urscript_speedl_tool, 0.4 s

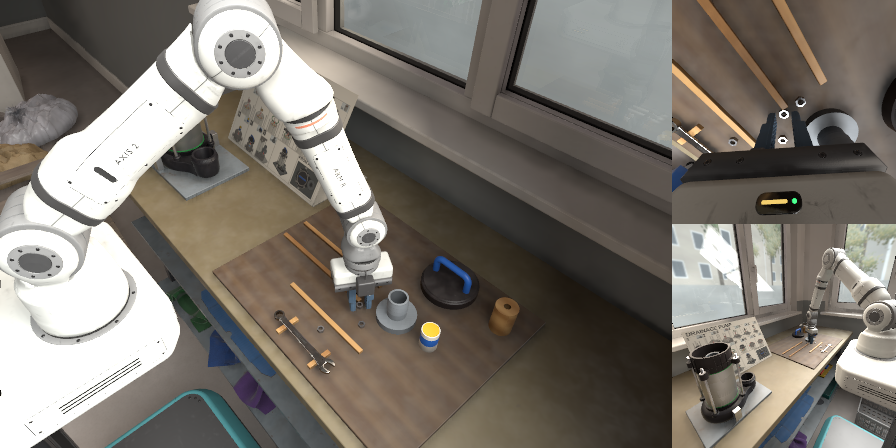R 44 780 601, 1 100 0, 98 -1 18, 21. Base. Camera 809, 0 68 73, 100 1 0

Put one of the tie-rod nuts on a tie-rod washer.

speedl(in_tool([0.001, -0.002, 0.018, 0.00, 0.00, 0.00]), a=5)
rq_move(206)
set_base([0.000, 0.000, 0.000])
